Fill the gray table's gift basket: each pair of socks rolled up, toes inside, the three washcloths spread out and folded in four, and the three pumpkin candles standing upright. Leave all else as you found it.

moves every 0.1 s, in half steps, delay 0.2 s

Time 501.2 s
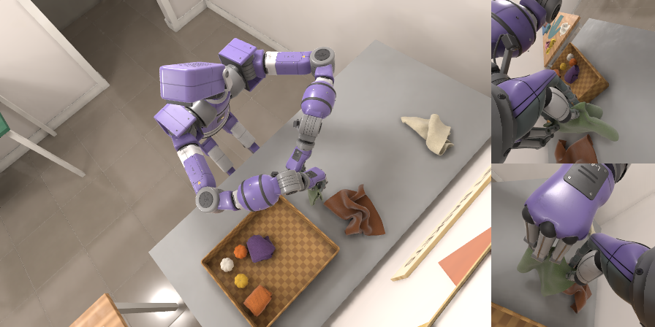C563 R518784350514598485573500568003t516536624i520554625m504553626r487548622e424754333 L504785365518596480574500568005t512467624i522447626m505448627r488451622e535739459

hold
hold
R500500500 L500500500
hold
hold
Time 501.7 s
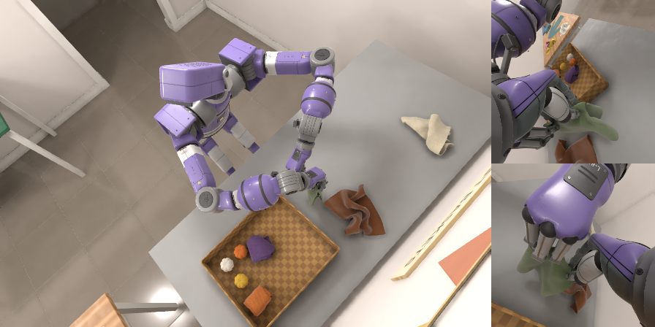C563 R517784350514598485573500568003t516536624i520554625m504553626r487548622e424754333 L504785364518596480574500568005t512467624i522447626m505448627r488451622e535739459

hold
hold
hold
hold
hold
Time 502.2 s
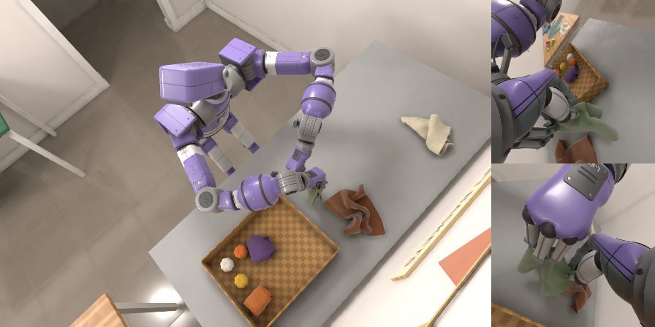C563 R517784350514598485573500568003t516536624i520554625m504553626r487548622e424754333 L504785364518596480574500568005t512467624i522447626m505448627r488451622e535739459

hold
hold
hold
hold
hold
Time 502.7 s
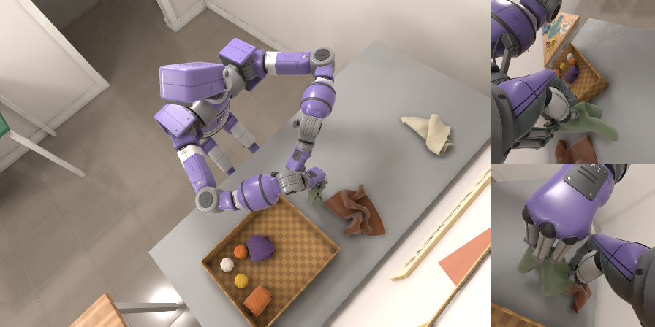C563 R517784350514598485573500568003t516536624i520554625m504553626r487548622e424754333 L504785364518596480574500568005t512467624i522447626m505448627r488451622e535739459

R495504497501500502500 L495502497
R490506495503500501500 L490506495503500501500
R482512489505500503500 L482512491503500503500
R476518485506500506500 L475516487504500505500
R468524481507500508500 L466522482506500504500
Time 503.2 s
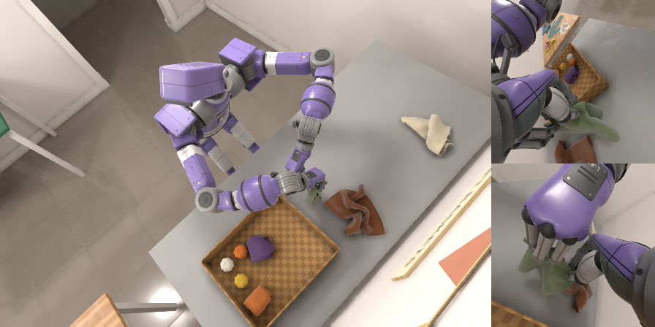C563 R516785350513598486573500568003t516536624i520554625m504553626r487548622e423754332 L503785364518596481574500568005t512467624i522447626m505448627r488451622e535739458

R463526479507500508500 L463526479506500506500
R460526475509500508500 L461526477506500506500
R462526475507500508500 L462524475
R464522474506500504500 L464522474503500501500e485502461
R463520470503500503500 L463520472e485502461
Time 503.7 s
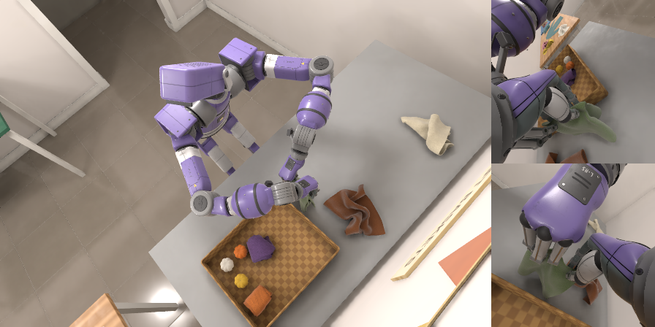C563 R508791345508599492573500568003t516536624i520554625m504552625r487548622e417758331 L495791359513598486574500568005t512467624i522447626m505448627r488452622e533742450

R462518469 L462518469501498502500e483504461
R463520466 L461520467e480508458
R466516467 L465516465e478504459
R464520468 L464520468
R466518469 L467516471
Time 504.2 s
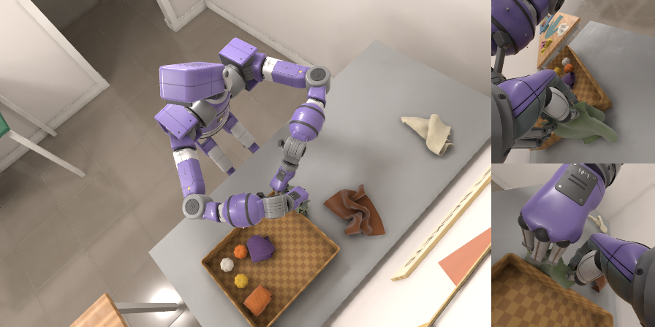C563 R498796337505600495573500568003t516536624i520554625m504552625r487548622e409760329 L485796352512598487573500568005t512467624i522447626m505448627r488452622e529743439

R466518469 L467516471
R471518472 L471516472
R472518474t501518494 L472518474
R473518477 L473518477
R473518475r500499500 L473518477
